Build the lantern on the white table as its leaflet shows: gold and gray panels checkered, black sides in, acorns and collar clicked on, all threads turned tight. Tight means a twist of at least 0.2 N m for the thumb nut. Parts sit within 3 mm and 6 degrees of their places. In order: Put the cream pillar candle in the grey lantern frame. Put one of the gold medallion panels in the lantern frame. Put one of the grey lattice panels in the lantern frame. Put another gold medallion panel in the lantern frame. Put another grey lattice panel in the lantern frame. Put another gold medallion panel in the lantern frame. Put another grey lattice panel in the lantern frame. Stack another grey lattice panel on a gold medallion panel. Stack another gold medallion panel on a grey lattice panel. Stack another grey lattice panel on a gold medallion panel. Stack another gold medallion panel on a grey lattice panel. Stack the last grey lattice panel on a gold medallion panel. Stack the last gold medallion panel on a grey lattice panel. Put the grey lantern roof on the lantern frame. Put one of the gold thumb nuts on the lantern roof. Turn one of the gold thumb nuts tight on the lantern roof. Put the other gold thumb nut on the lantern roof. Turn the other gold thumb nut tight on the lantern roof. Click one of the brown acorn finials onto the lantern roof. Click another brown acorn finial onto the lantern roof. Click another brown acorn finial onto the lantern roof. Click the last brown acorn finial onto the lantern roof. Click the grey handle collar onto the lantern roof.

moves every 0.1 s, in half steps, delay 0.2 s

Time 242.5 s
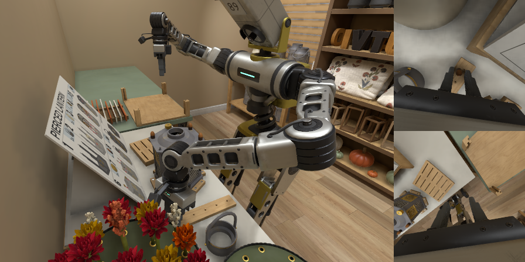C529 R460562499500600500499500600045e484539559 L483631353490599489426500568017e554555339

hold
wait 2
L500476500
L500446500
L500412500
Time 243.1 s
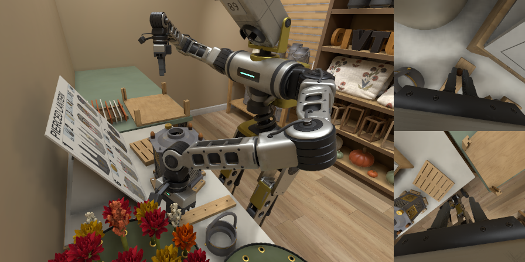C529 R460562499500600500499500600045e484539559 L483631353490599489426500568014e554555339

L500390500
L500378500e508440498
L500376500
L498378508
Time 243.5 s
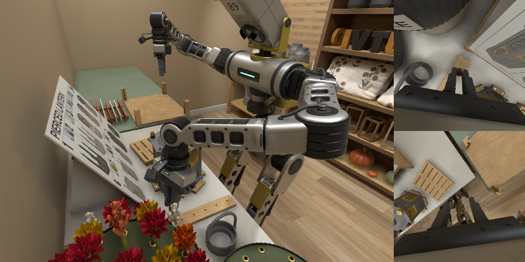C529 R460562499500600500499500600045e484539559 L483611353489599489427500568014e556548338

L493382521501500498500
L485398549
L476418576
L470450600
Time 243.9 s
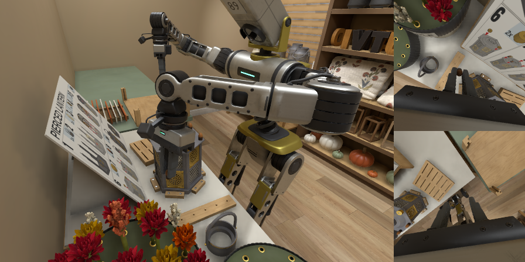C529 R460562499500600500499500600045e484539559 L481583359490599489427500568014e555534341

L466480611
L467506610
L471522598e443496549
L481538567
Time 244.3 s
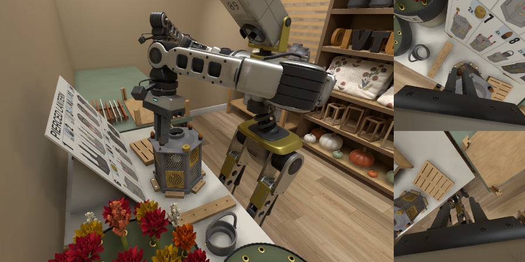C529 R460562499500600500499500600045e484539559 L474577381490599489427501568014e541530350

L491546534
L497538510
L499520502
hold
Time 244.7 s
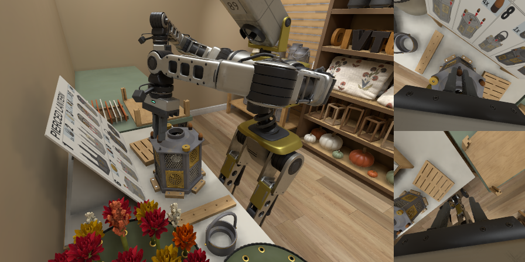C529 R460562499500600500499500600045e484539559 L472584390490599489427500568014e536531355

hold
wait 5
L500502500
L500508500
L500512500
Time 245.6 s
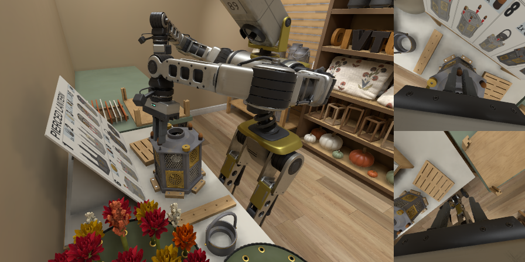C529 R460562499500600500499500600045e484539559 L471586390490599489427500568014e536532354

L500512500
L500512500
L500512500
L501512498
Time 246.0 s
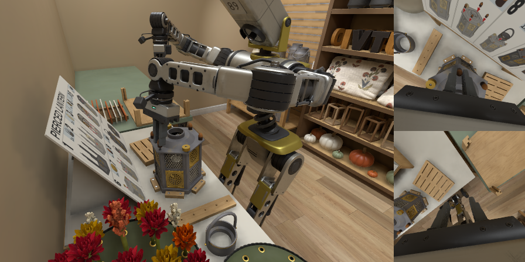C529 R460562499500600500499500600045e484539559 L471588390490599489427500568014e535533354

L500512500
L500510500
L500510500
L500516500
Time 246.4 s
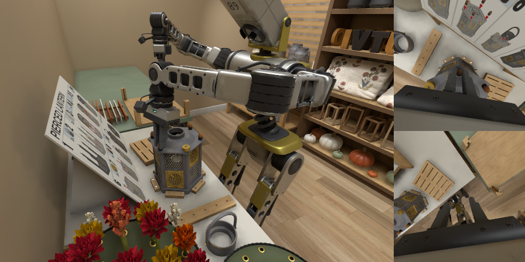C529 R460562499500600500499500600045e484539559 L471590390490599489427500568014e535534354

L500520500500500500500
L500522500
hold
hold
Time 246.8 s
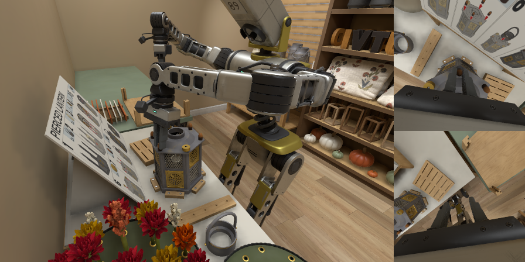C529 R460562499500600499499501600045e484539559 L471591390489599489427499568014e535535354

L500508500
L500498500
L500496500
hold
hold
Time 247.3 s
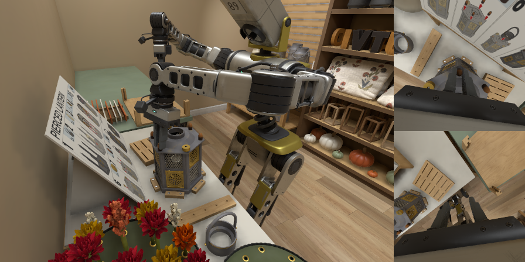C529 R460562499500600500499500600045e484539559 L471591390489599489427500568014e535535354

hold
L500500500
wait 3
L500500500500500500514
hold
hold
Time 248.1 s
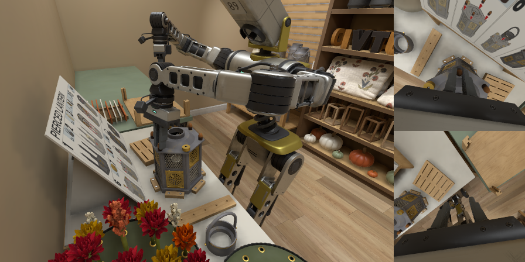C529 R460562499500600500499500600045e484539559 L471591390490599489427500568014e535535354

hold
L500498500
L500476500
L504448497500500500515
L528440470498498499500
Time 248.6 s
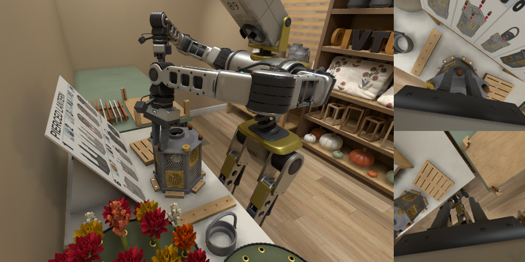C529 R460562499500600500499500600045e484539559 L471590390489599489427500568028e535535354

L560452437500494500517
L580474414500490500500
L589498405501488498515
L588522407501490498500
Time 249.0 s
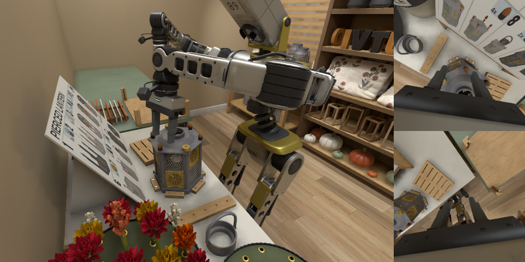C529 R460562499500600499499501600045e484539559 L477580384490599488425500566060e543530349

L588540407501490498515
L586554410498490499500e606530460
L580566416498490499512
L574570424501490498500
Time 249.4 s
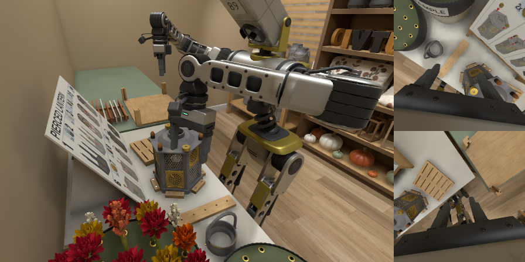C529 R460562499500600499499501600045e484539559 L496583364490599488420499560090e565534336

L569572428501492498500
L549568449498494499500
L526562473
L510544490
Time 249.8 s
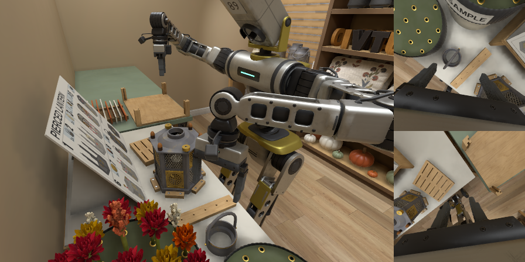C529 R460562499500600499499501600045e484539559 L514599346492599488416500554102e589544332

L502522496500500500503
L500508500
hold
L500500500
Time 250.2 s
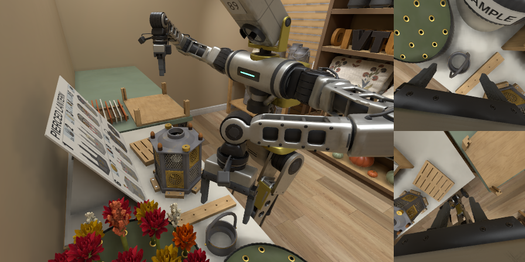C529 R460562499500600499499501600045e484539559 L517607344492599487416500554105e590546332

hold
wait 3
L497528501
L496560500
L498582499
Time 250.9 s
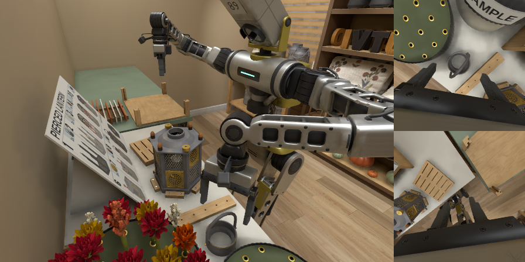C529 R460562499500600500499500600045e484539559 L517607344492599487416500554105e590546332

L500584500e487520499
L500574500e487514499
L500554500
L500528500
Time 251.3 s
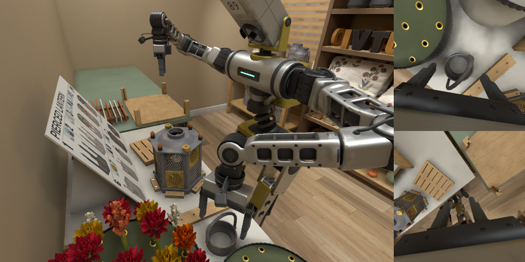C529 R460562499500600500499500600045e484539559 L516625344492599487416500554105e586551332

L500508500502500501500
hold
hold
hold
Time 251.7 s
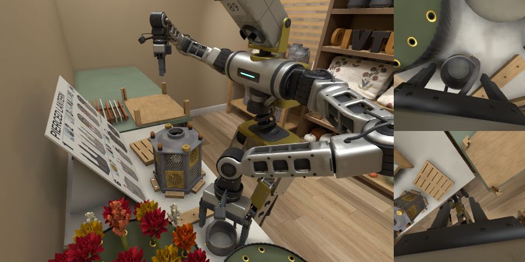C529 R460562499500600500499500600045e484539559 L516630344492599487416500554105e586552332

L500500500500500500465
L500502500
hold
hold
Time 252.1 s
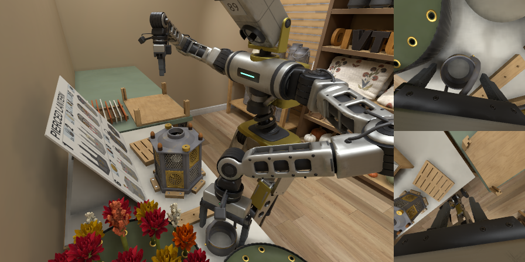C529 R460562499500600500499500600045e484539559 L516630343492599488416500553081e586552332

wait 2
L499474502500498500500
L496442507500496500500
L487410523500484500500
L481394540500472500500
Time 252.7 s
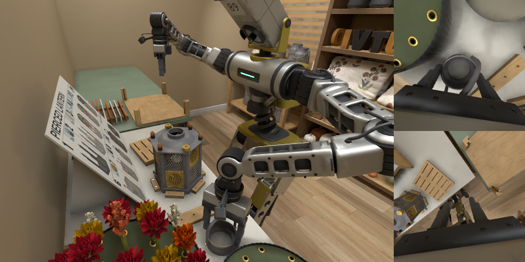C529 R460562499500600500499500600045e484539559 L516628344492599488415500553081e586551332

L471388553498464499500
L467388560498460499500
L468388562500458500500e432446515
L467390564502456501500
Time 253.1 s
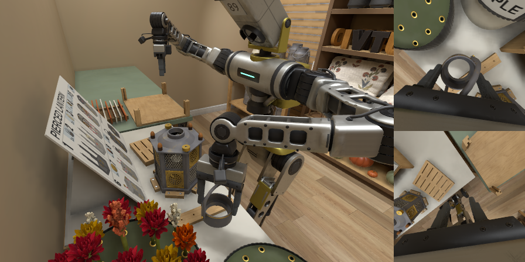C529 R460562499500600500499500600045e484539559 L512607351494599486407500537081e582545332

L465394568502452501500
L462400573500450500500
L456412583500444500500
L452428595500436500500e414430565
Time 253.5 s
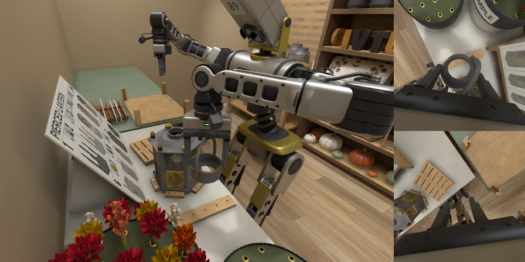C529 R460562499500600500499500600045e484539559 L505584365499599485400500504081e567534336

L447456605500428500500e416430577
L444484611499424502500e415454583
L445510609499426502500e419482581
L449524600502432501500e430496573
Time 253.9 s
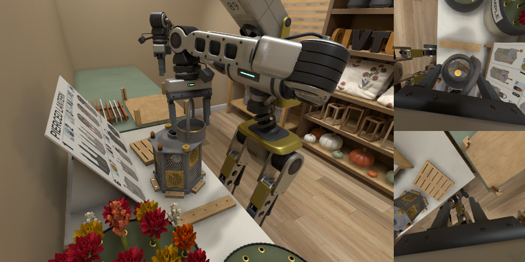C529 R460562499500600500499500600045e484539559 L494568385506599486409500459081e548520349

L465538572502450501500
L480544541501470503500
L491534516
L497518505500496500500
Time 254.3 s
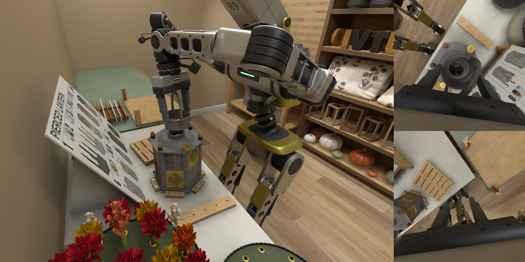C529 R460562499500600500499500600045e484539559 L484572405512599491438500421081e533518364

L500506500
L498502499500500500500
hold
hold
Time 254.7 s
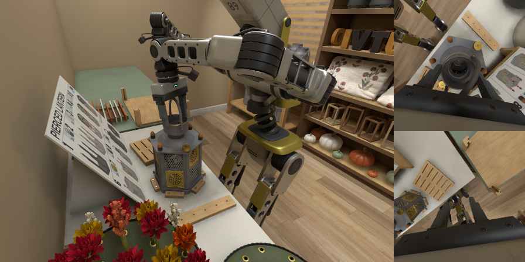C529 R460562499500600500499500600045e484539559 L483577407513599491443500418081e531520366

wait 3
L500502500
L500506500
L499510502500502500500
L499510502
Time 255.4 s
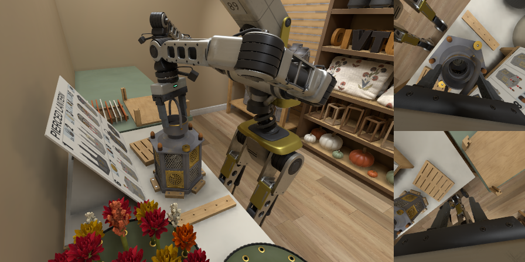C529 R460562499500600500499500600045e484539559 L483578407512599491443500418081e531520366

L500510500
L500510500
L500512500
L502512501
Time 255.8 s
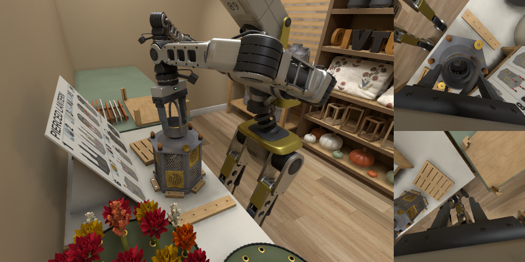C529 R460562499500600500499500600045e484539559 L482580407512599491442500418081e531521365

L502510501
L500510500
L500510500
L500514500
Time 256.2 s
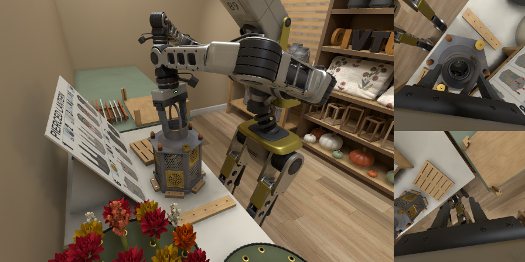C529 R460562499500600500499500600045e484539559 L483582408512599491442500418081e530522365

L500518500
L500522500
L500524500
hold
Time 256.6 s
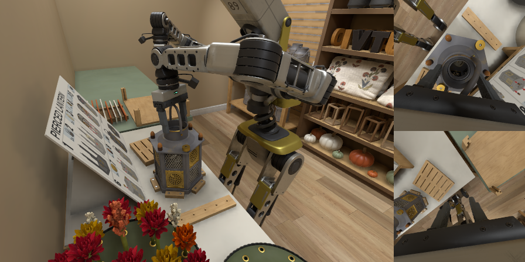C529 R460562499500600499499501600045e484539559 L483583407512599491443499418081e530523365

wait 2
L500514500
L500510500
L500506500
hold
L500512500
L500516500
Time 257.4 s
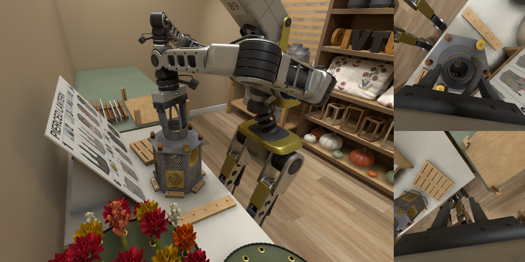C529 R460562499500600500499500600045e484539559 L483583407512599491443500418081e530523365

L500522500
hold
L500522500
hold
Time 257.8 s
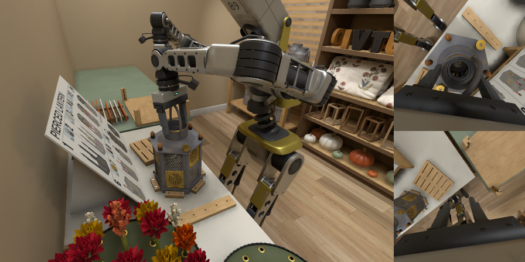C529 R461562499500600499499501600045e484539559 L483584407512599491443499418081e530523365

hold
L500508500
L500498500
L500494500
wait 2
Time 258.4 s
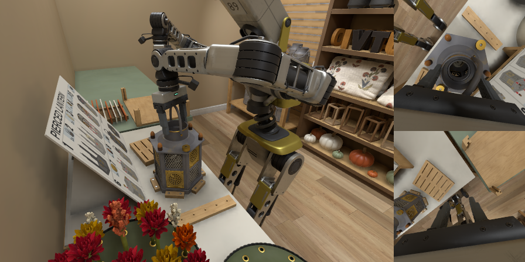C529 R460562499500600500499500600045e484539559 L483584407512599491443499418081e530523365

hold
L500500500500500500500
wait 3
L500500500500500500521
hold
hold
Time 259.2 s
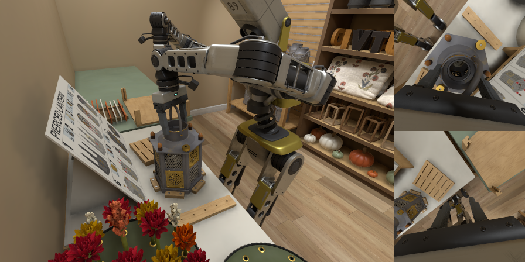C529 R460562499500600500499500600045e484539559 L483584407512599491443499418081e530523365

hold
L500498500
L500476500
L500446500501500498500
L499412502
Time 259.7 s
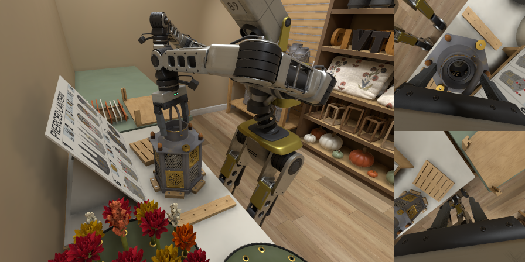C529 R460562499500600500499500600045e484539559 L483583407512599491443500418102e530523365

L501388503
L503376495e521444521
L509378484499500502500e534432521
L525404454503500504500e560432494
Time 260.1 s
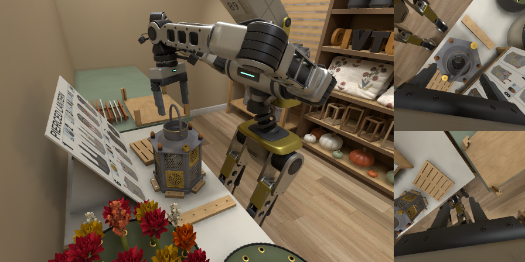C529 R460562499500600500499500600045e484539559 L483563407512599492443500418102e532516367

L543440421505500507500e580458450
L555476396509500509500e588494418
L559500389509500509500e591518409
L554514397507500508500e587528420
